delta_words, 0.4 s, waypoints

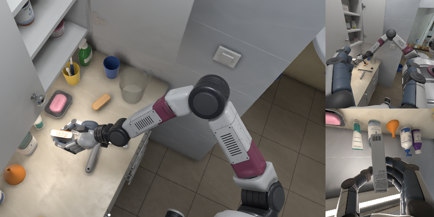R -190 1142 370, -85 53 7, -9 -1 -100, 22, tips 0 -20 144, 23 19 146, 0 19 147, -23 19 146. L 66 773 -99, 9 7 99, 100 0 -9, 126, tips 0 76 145, 23 -74 147, 0 -74 147, -23 -74 147. Camera 1423, 12 91 39, 99 -13 0

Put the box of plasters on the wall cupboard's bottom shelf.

R right 33 up 134 away 94 tipaway 1 cw 25 tipright 1 close 15t500507497i500496499m500496499r500496499 L near 1 tipaway 0
